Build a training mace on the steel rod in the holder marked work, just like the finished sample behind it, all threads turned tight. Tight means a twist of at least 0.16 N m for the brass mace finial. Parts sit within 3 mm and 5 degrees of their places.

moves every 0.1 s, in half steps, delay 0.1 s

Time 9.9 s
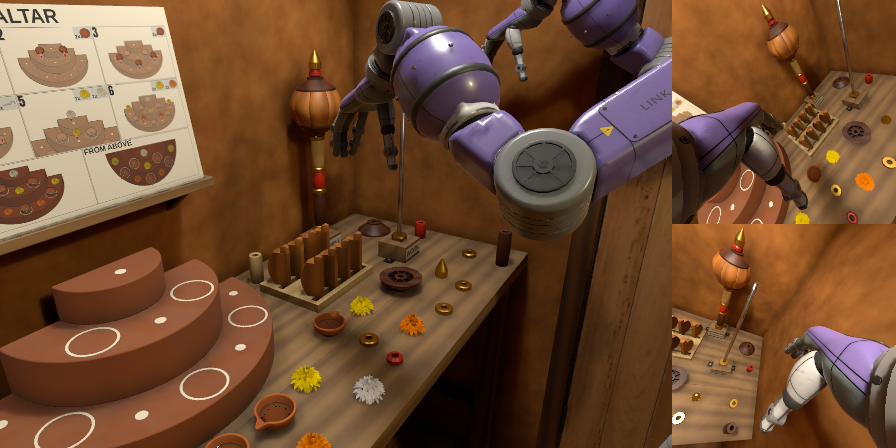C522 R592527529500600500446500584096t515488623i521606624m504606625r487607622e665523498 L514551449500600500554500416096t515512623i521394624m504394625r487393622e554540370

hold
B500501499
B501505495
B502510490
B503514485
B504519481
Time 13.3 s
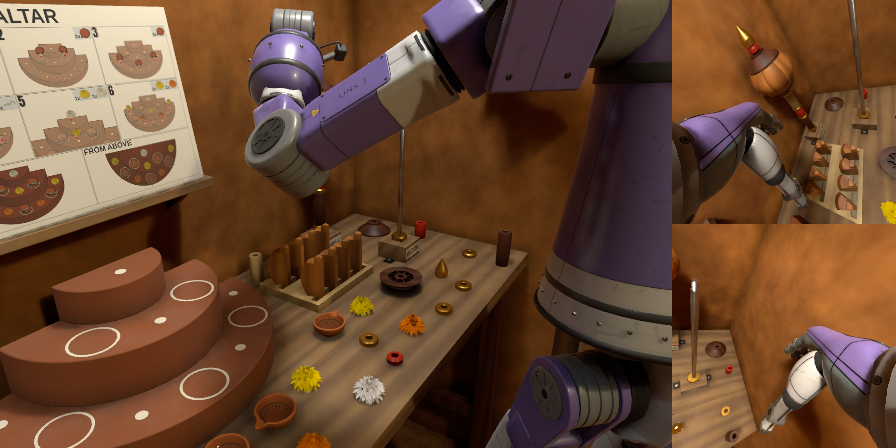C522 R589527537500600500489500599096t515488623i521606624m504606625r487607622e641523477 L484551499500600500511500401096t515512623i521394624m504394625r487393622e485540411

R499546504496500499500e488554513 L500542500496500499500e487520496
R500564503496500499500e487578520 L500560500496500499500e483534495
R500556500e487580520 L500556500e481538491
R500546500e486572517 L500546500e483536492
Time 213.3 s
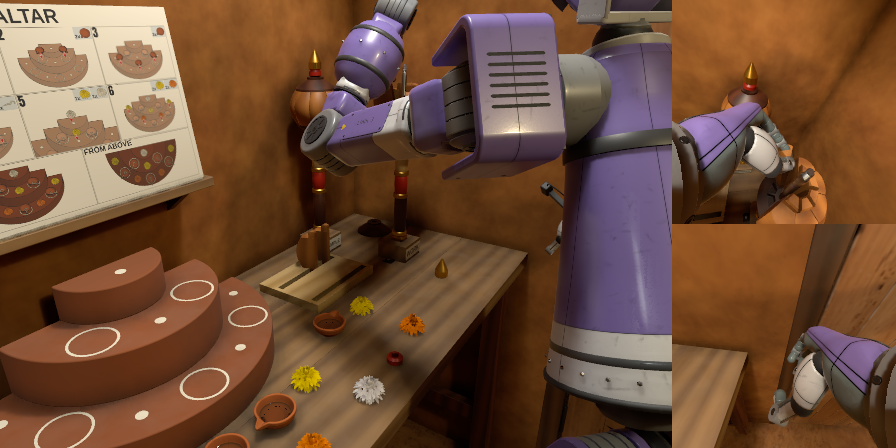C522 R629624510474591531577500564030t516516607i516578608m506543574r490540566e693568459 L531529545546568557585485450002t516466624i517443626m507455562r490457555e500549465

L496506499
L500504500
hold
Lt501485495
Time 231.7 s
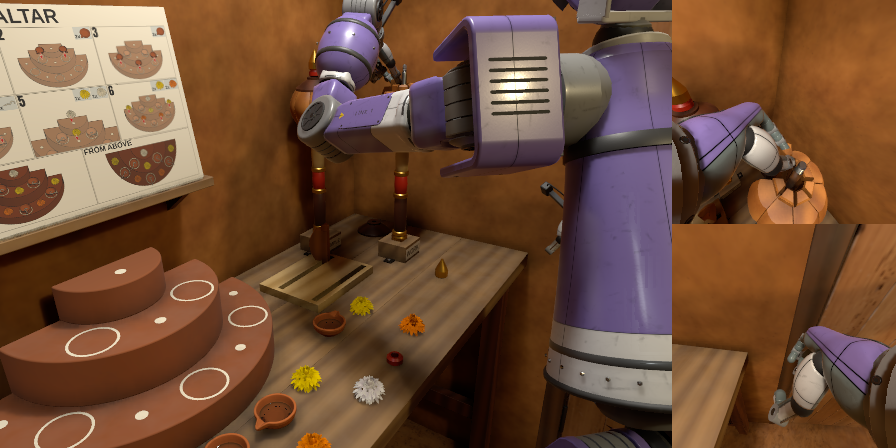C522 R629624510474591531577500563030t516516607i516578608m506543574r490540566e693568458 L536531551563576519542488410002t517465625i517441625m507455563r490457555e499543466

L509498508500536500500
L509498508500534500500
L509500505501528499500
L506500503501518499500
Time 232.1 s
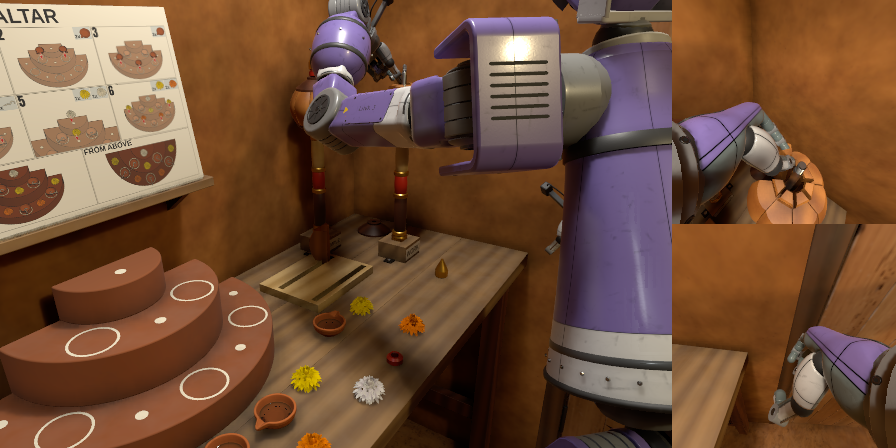C522 R629624510474591531577500563030t516516607i516578608m506543574r490540566e693568458 L538531552566575501516488402002t517465625i517441625m507455563r490457555e502539469

hold
hold
hold
Lt500492498i500507498
Lt501500500i500501500
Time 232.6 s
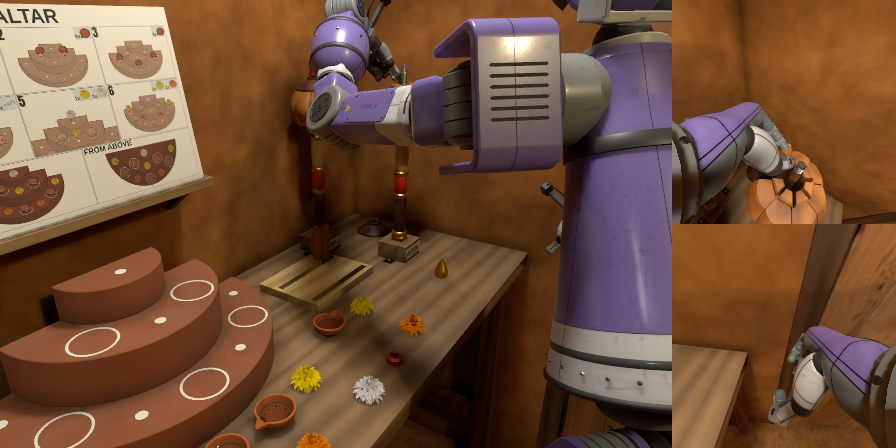C522 R629624510474591531577500564030t516516607i516578608m506543574r490540566e693568458 L539531552566575499513488402002t517465625i517441625m507455563r490457555e502539470

Lt500501500i500499500
Lt500501500i500499500
Lt500502500i500498500
Lt500502500i500498500
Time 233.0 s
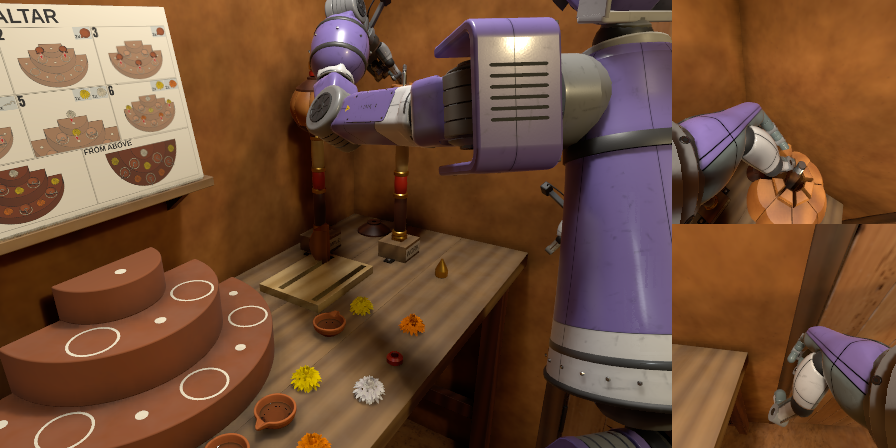C522 R629624510474591531577500564030t516516607i516578608m506543574r490540566e693568458 L539531552566575500513488402005t517467625i516439625m507455563r490457555e502539470

Lt500503500
Lm500500501r500500501
Lm500500502r500501504
Lt499501500i499499500m500501507r500501505
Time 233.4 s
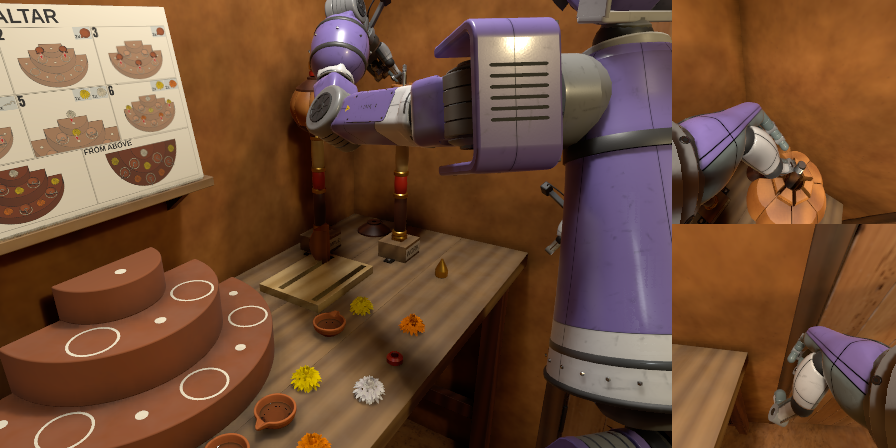C522 R629624510474591531577500564030t516516607i516578608m506543574r490540566e693568458 L539531552566575499513488402009t516470625i516438625m507455563r490457556e502539470

L499494501r500501505
L499486501r500501504
L499480501m500501503r500501503
L500478503m500500502r500501503
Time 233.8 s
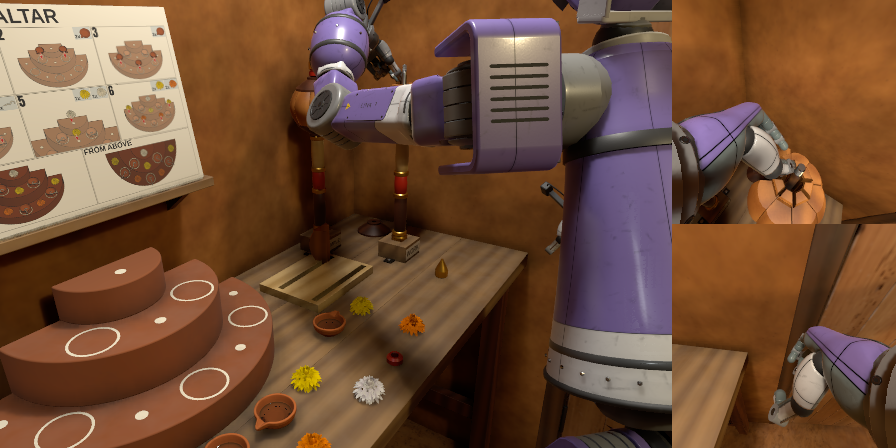C522 R629624510474591531577500564030t516516607i516578608m506543574r490540566e693568458 L539529552566575499513488402009t516470625i515436625m507456570r490459562e503538470

L499484510m500500502r500501503
L495494523m499500502
L494502524m499500502
L498510514m500500502
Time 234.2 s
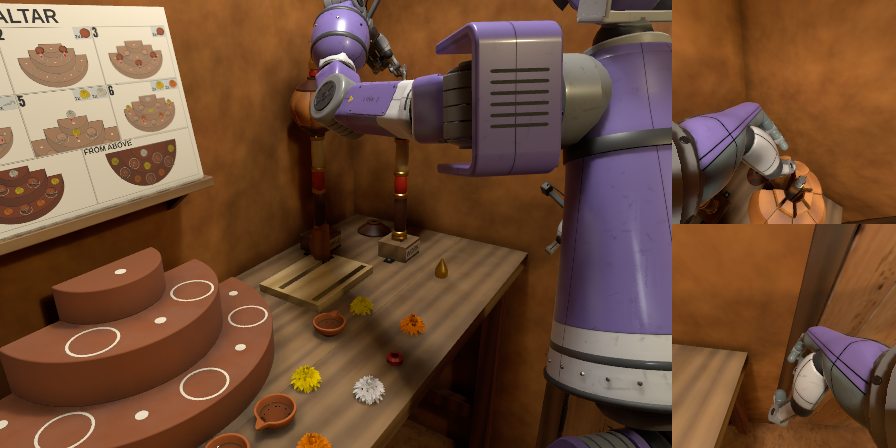C522 R629624510474591531577500563030t516516607i516578608m506543574r490540566e693568458 L538526555566575499513488402009t516471625i515436625m506457572r490460565e504534472

L501514501
L503516494
L503512491
L503512491
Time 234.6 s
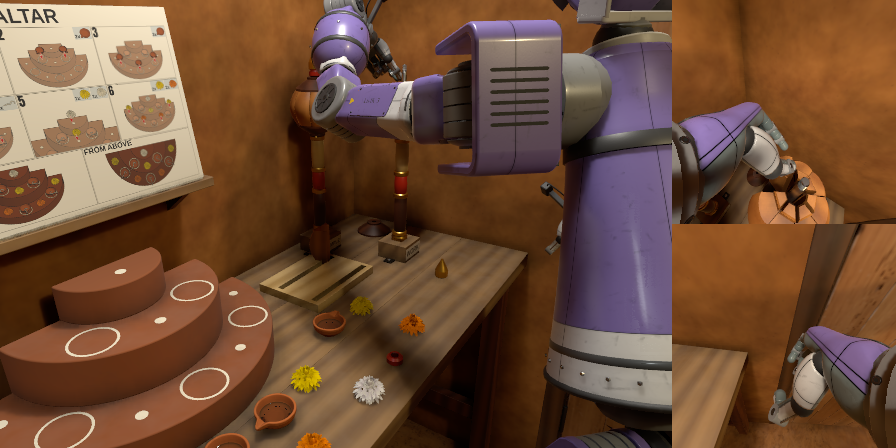C522 R629624510474591531577500564030t516516607i516578608m506543574r490540566e693568458 L538529555566575499513488402009t516471625i515436625m507457574r490460566e505535472

L503510494499500501500t499499499
hold
Lt497499499
Lt496499500
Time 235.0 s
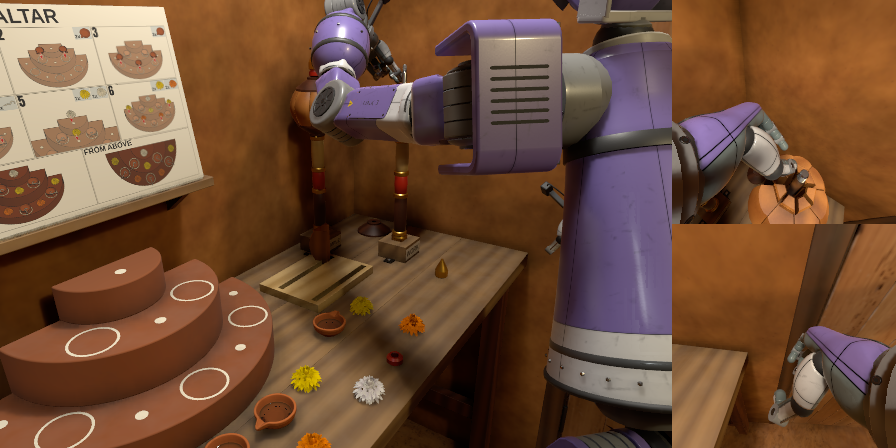C522 R629624510474591531577500564030t516516607i516578608m506543574r490540566e693568458 L538530554566575499513488402009t518471624i515436625m507457574r490460566e504537471

hold
L497500500t495503500i500496500
L486486498t495504500
L469468493501498501500t495505500
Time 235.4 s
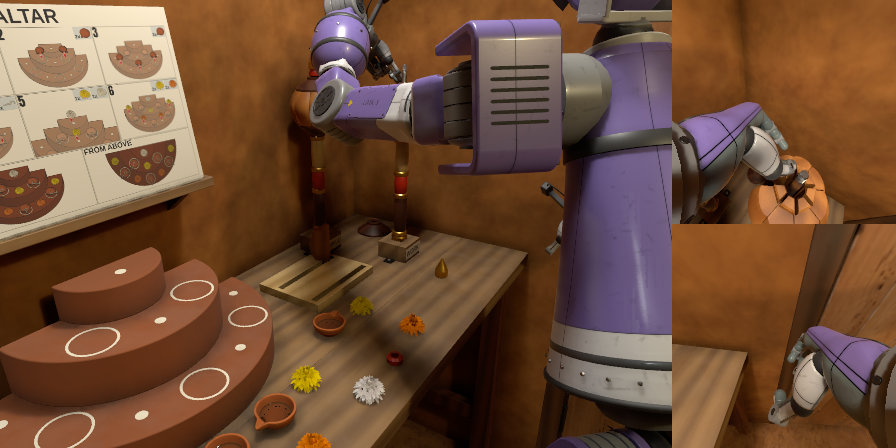C522 R629624510474591531577500563030t516516607i516578608m506543574r490540566e693568458 L538529554566575499513487402011t515472624i515435625m507457574r490460566e504537471

L452452475503494500500t499503500
L443456452503490500500t502501500
L447486425503482500500
L454516405504474501500t502499500
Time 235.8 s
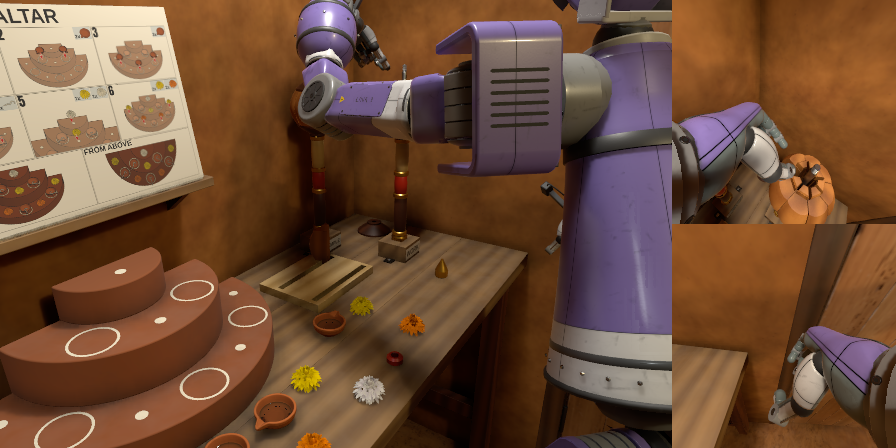C522 R629624510474591531577500564030t516516607i516578608m506543574r490540566e693568458 L528521547565575504519489402015t514475624i515433625m507457574r490460566e499534468

L458534395504472501500
L460538397504472501500e431552392
L459544401504472501500
L457550405504470501500
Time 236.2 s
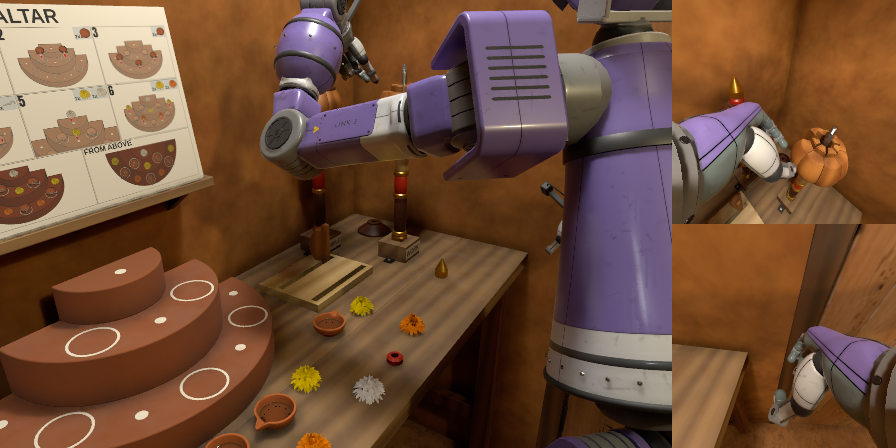C522 R629624510474591531577500564030t516516607i516578608m506543574r490540566e693568458 L519528527562576521539494408015t515474624i515433625m507457574r490460566e484546449

L456560409503470503500e459536371
L456568418503470503500e481546383
L455578431500470503500e502560398
L456584445500472503500e521572413
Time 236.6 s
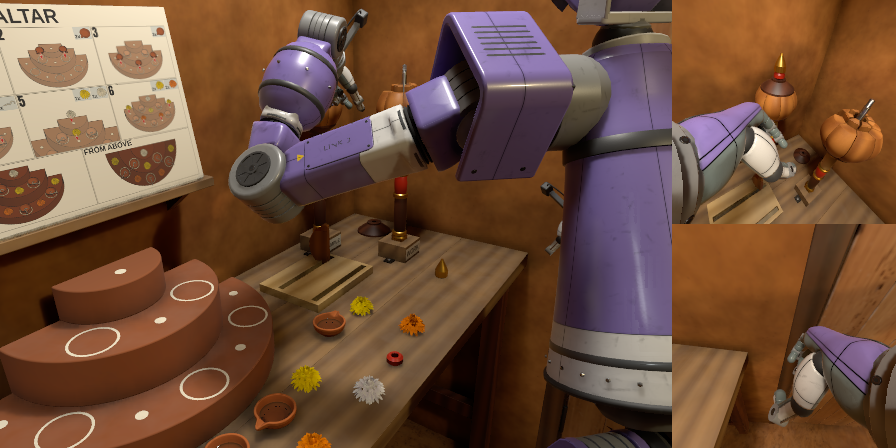C522 R629624510474591531577500564030t516516607i516578608m506543574r490540566e693568458 L509540509554576537559498419014t515474624i515433625m507457574r490460566e476554423

L455594458500472503500
L455602475499474501500
L459606497499476501500
L464608515499480501500
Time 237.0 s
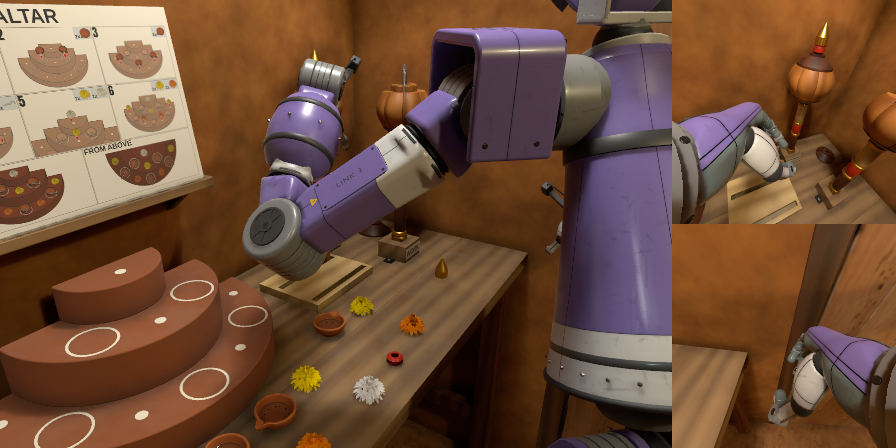C522 R629624510474591531577500564030t516516607i516578608m506543574r490540566e693568459 L499560502545576547573499432014t515474624i515433625m507457574r490460566e482570407

L470606532499484501500
L476602546499488501500
L481596559501492501500
L485592566501494501500
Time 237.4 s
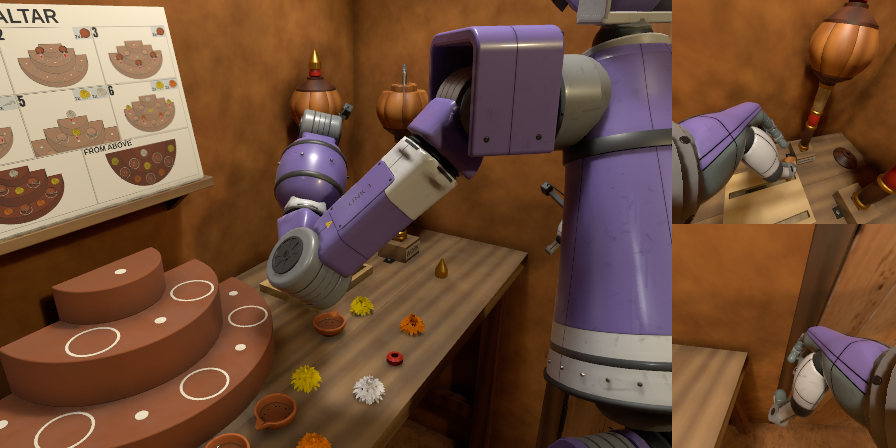C522 R629624510474591531577500563030t516516607i516578608m506543574r490540566e693568459 L493584512539577551580499440014t515474624i515433625m507457574r490460566e492581404

L488588565
L492584558
L496576540
L499560518
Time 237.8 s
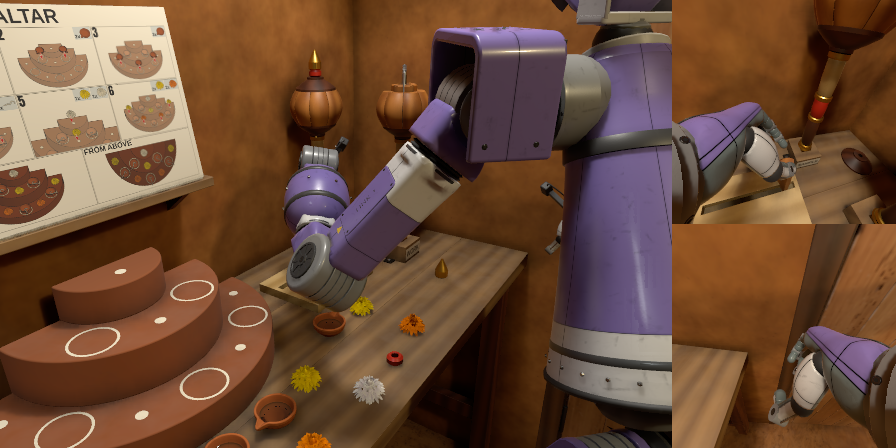C522 R629624510474591531577500563030t516516607i516578608m506543574r490540566e693568459 L491599523538577551580500441014t515474624i515433625m507457574r490460566e496585410

L500534506
hold
hold
hold
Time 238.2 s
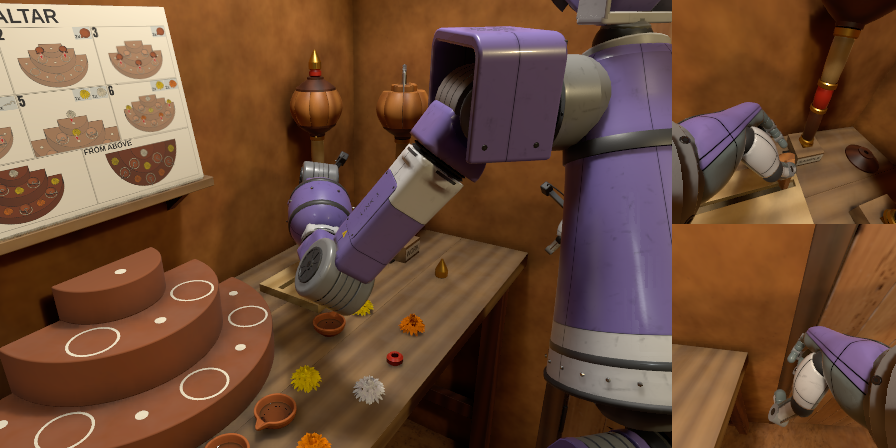C522 R629624510474591531577500564030t516516607i516578608m506543574r490540566e693568459 L491605524538577552581500441014t515474624i515433625m507457574r490460566e499587411

hold
L504516504t500499500i499501500
L507532510t500494499i500505499
L509538511t500499500i500501500
L507530510
